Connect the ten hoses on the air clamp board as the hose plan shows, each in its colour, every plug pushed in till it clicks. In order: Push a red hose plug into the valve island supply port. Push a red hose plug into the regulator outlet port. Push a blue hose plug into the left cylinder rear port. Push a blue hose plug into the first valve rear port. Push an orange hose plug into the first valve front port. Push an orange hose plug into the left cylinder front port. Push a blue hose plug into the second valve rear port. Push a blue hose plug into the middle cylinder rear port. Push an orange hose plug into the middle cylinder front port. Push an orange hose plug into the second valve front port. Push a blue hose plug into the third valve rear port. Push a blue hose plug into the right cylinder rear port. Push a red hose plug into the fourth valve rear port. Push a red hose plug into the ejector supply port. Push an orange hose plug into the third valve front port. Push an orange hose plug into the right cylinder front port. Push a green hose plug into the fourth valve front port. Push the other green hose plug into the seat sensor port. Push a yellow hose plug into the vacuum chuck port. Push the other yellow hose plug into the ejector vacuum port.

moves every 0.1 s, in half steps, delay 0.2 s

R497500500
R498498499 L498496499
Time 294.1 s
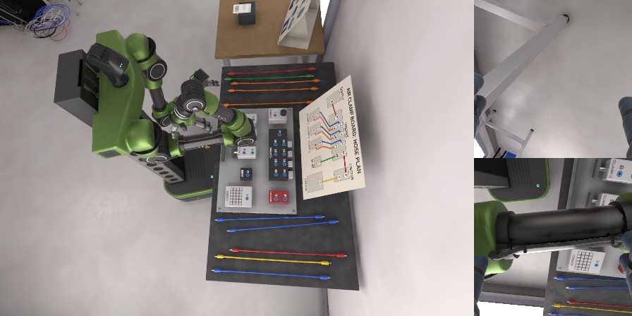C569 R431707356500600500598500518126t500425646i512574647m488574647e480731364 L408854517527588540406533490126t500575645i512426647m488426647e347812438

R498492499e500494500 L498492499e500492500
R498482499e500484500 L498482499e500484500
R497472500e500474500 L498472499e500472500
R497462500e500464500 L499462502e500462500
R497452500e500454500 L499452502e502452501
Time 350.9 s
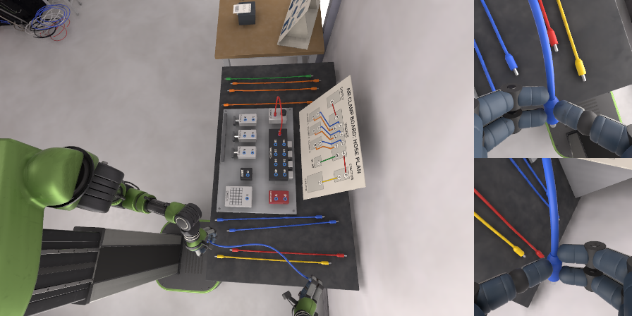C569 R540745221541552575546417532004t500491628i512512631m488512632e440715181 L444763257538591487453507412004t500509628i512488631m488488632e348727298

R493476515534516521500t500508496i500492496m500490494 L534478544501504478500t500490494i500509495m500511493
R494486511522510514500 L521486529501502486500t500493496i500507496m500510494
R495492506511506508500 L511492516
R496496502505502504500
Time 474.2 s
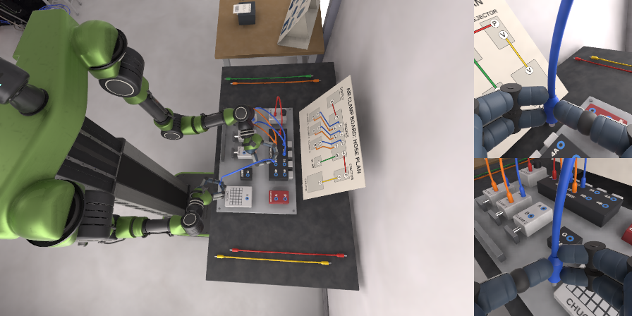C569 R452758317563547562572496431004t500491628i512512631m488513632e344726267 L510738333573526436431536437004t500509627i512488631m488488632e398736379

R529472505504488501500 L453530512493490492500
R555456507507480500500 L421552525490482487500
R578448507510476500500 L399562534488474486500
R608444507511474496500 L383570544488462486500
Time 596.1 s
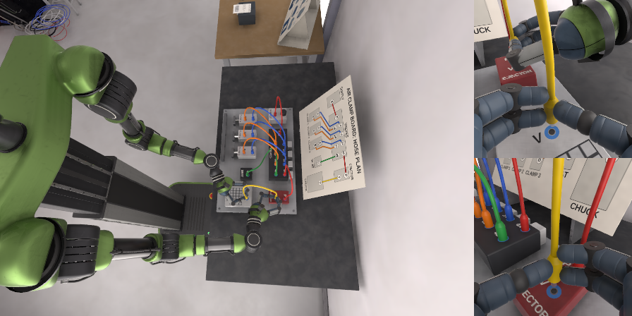C569 R513775303571524566569488429004t500491627i512512631m488513632e404733249 L479778303585528455451513414004t500509628i512488631m488487632e362732366

R497512500 L497514500
R497512500 L497514500
R498512499 L498512499
R498512499 L498512499
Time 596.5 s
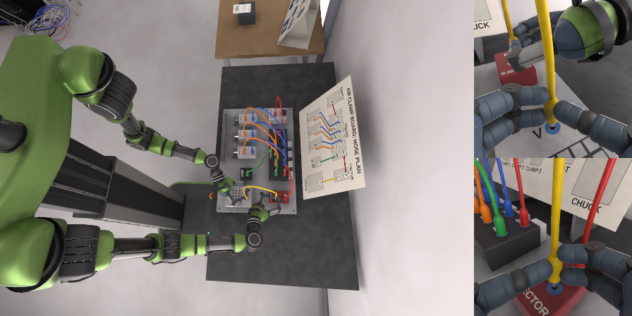C569 R513778303571524566570487429004t500491627i512512631m488513632e405733250 L479781303585528455451513414004t500509628i512488631m488487632e362733365

R498512499 L498512499
R497512500 L497512500
R497514500t500508495m500491494 L497514500t500491495i500508496m500510494
R499516502t500509495i500491495m500490494 L500516500t500490494i500509495m500512493
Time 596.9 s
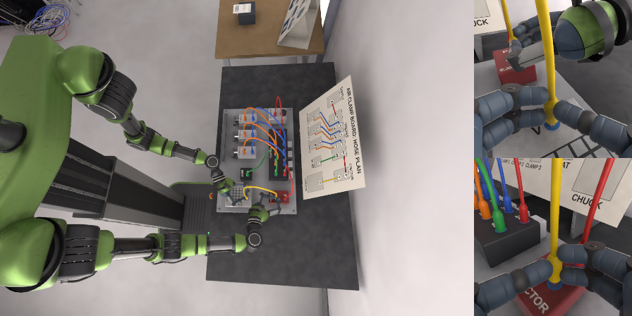C569 R513780303571524566569487429004t500491627i512512631m488513632e406732250 L479782303585528455451513414004t500509628i512488631m488487632e363733365

R500518500t500510494i500489494m500489493 L500518500t500489493i500511494
R498520499t500511493m500488493 L499520502
R498522499 L499522502
R497524500 L499522502m500513492
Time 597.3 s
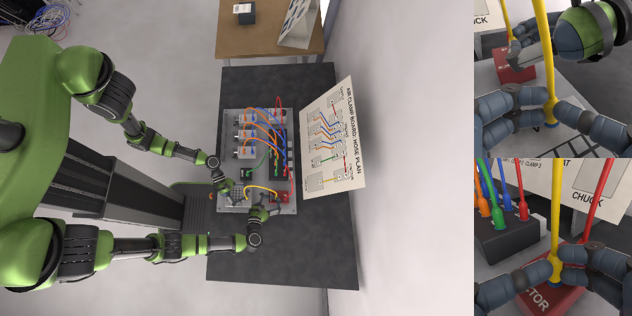C569 R514781303572523566569487429004t500491627i512512631m488513632e407732250 L479783303585527455451513414004t500508627i512488631m488487632e364733365

R497520500499500502500
R497516500
hold
hold
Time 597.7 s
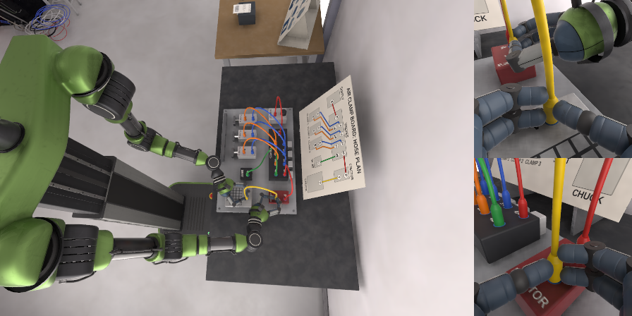C569 R514782303572523566569487429004t500492627i512512631m488513632e407732250 L479784303585527455451513414004t500508627i512488631m488487632e365733365

R497504500 L497504500
R498496503 L498494499
R498494503 L498492499
hold
Lt500491494i500509495m500511493
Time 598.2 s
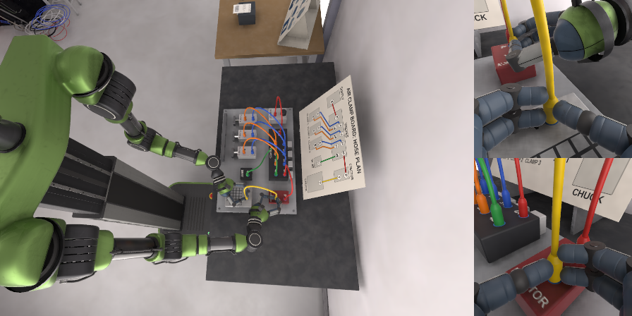C569 R514782303571524566569487429004t500492627i512512631m488513632e406733250 L479784303585528455451513414004t500508627i512488631m488487632e364733365

Lt500492496i500508496m500510494
Lt500491495i500509495m500511493
Lt500490494i500510495m500512493
R499496502 L498500499t500489493i500510494m500513492
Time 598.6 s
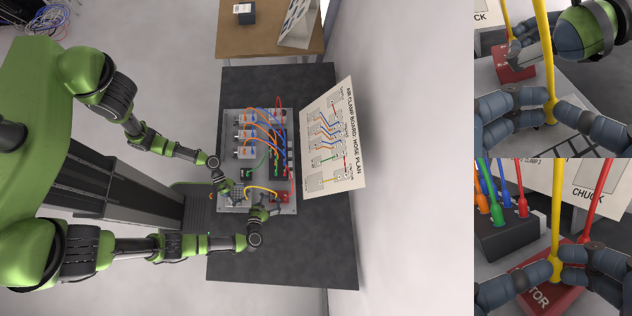C569 R514782303571524566569487429004t500492627i512512631m488513632e406733250 L479784303585528455450513414004t500509628i512488631m488487632e364733365

R499500502 L498510499
R499502502 L497514500
L497514500
L497512500
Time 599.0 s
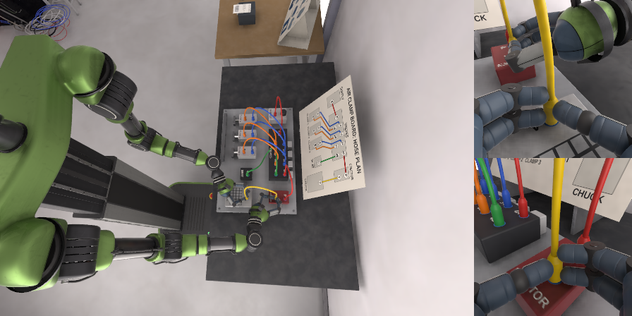C569 R514782303571524566569487429004t500492627i512512631m488513632e406732250 L479784302585527455451513414003t500508627i512488631m488487632e364733365

L497506500
Rt500508495i500490494m500490494 L497502500t500491494i500509494m500511493
Rt500500499i500497497m500496496 Lt500499498i500502497m500504496
Rt500491502i500505499m500504499 Lt500509501i500495499m500496498
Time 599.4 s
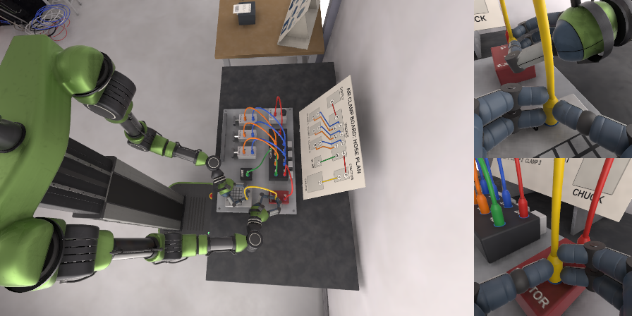C569 R514782303571524566569487429004t500492627i512512631m488513632e407732250 L479784302585528455451513414004t500508627i512488631m488487632e364733365

Rt500488503i500508499m500507499 Lt500512503i500493500m500493499
R496502502t500487503i500508500m500508500 Lt500513503i500493501m500492500
Rt500494501m500505500 Lt500506501m500495500
Ri500502500m500502500 Lt500502500i500498500m500498500
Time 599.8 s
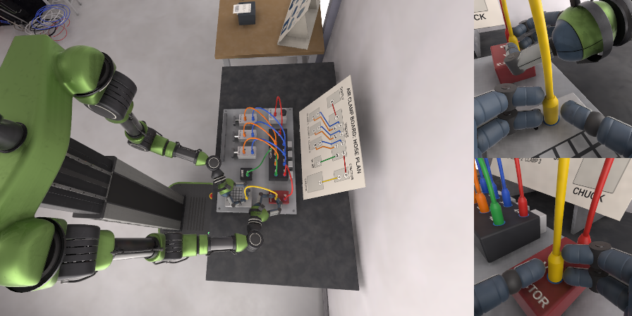C569 R514782303571524566570487429021t500481629i512519630m488518631e407732250 L479785302585528455450513414020t500519629i512482630m488482631e364733365

hold
R493496490 L489496504
R481494473 L476492512
R466490446501502498500 L463484519
R452486421 L456476522
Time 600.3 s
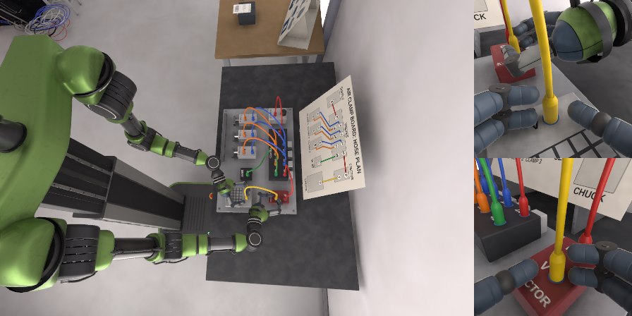C569 R513782303571524566570487429025t500479629i512520630m488520631e405733249 L479784303585528455450513414024t500521629i512480630m488480631e363733365

R441486399501504498500 L453472519498500499500
R437484384501506498500 L455466516
R429486378502506497500t500491500i500508500m500509500 L460464512t500509500i500491500m500492500
R425484377502508497500t500484505i500516505m500516505 L464460510500500497500t500516505i500484505m500484505
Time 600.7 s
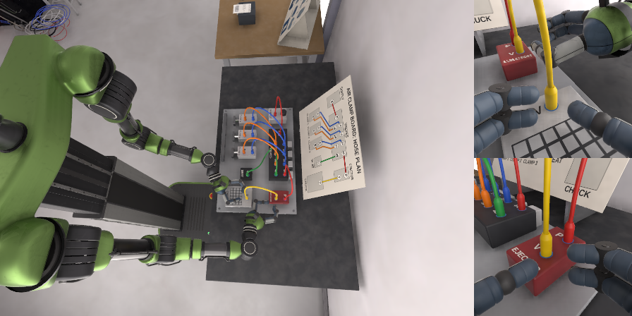C569 R505780288573523565568487428025t500479629i512520630m488520631e395735247 L471780306585528455450513414024t500521629i512480630m488480631e355730367

R420476404m500514505 L458456508m500486505
R423466449t500492504 L446452512t500508504
R437456510497500500500 L436456514
R461452568497496500500i500501501 L434464517
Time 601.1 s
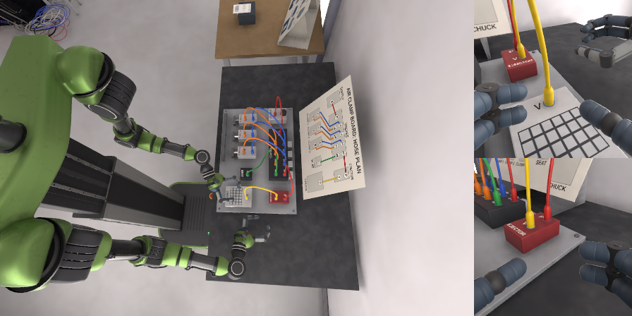C569 R495777272575522562566487426053t500464634i512534635m488534635e384736247 L466775307585527455451513414053t500536634i512466635m488466635e347727369

R481454601497494500500 L440476519500500500500
R491458607499492502500 L447482517
R492462587 L456486514500500503500
R490464556502494501500 L462484511
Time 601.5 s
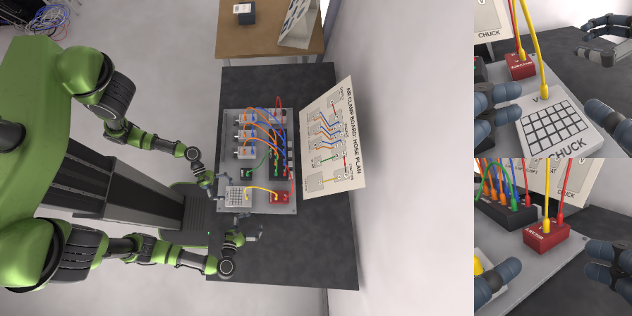C569 R488770281574524563567486427056t500463635i512536636m488536636e376736249 L456769310585527455451513414056t500537635i512464635m488464636e338722371

R489472527 L470484507
hold
hold
R499498502
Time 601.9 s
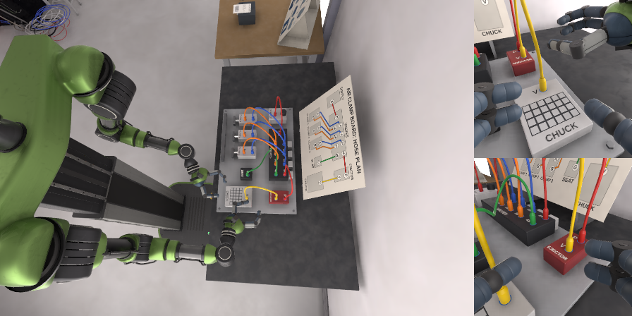C569 R487765291572524565569487429056t500463635i512536636m488536636e374736249 L450767312585528455450513414056t500537635i512464635m488464636e333718372

hold
hold
hold
hold
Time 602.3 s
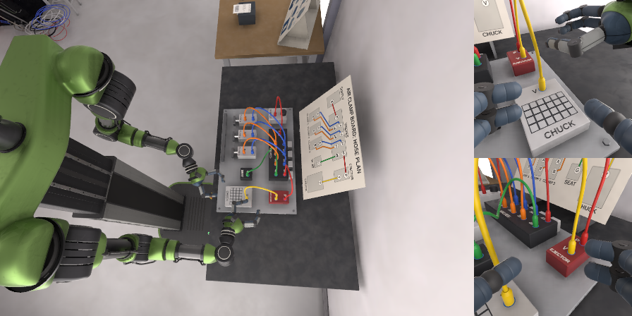C569 R487765291572524566569487429056t500463635i512536636m488536636e374736249 L449766312585528455450513414056t500537635i512464635m488464636e333718372

R501500498 L500500500
L500502500
hold
hold
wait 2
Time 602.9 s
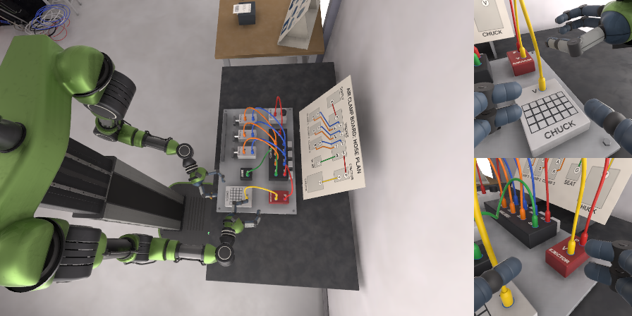C569 R487765291572524566569487429056t500463635i512536636m488536636e374736249 L450767312585528455450513414056t500537635i512464635m488464636e333718372

hold
hold
hold
hold
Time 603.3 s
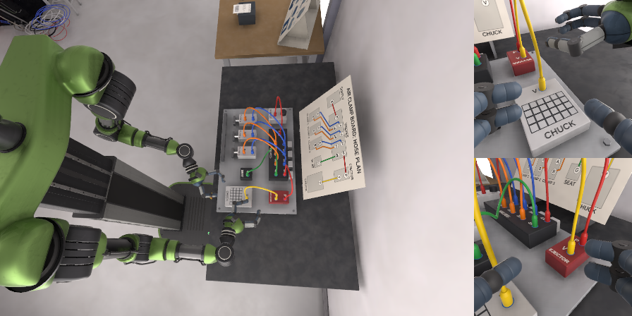C569 R487765291572524566569487429056t500463635i512536636m488536636e374736249 L450767312585528455450513414056t500537635i512464635m488464636e333718372

hold
hold
hold
hold
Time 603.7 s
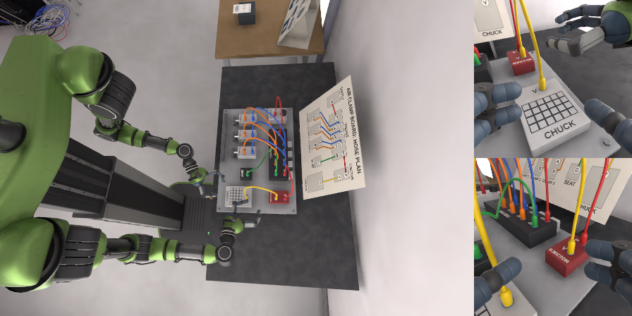C569 R487765291572524566569487429056t500463635i512536636m488536636e374736249 L450767312585528455450513414056t500537635i512464635m488464636e333718372

done
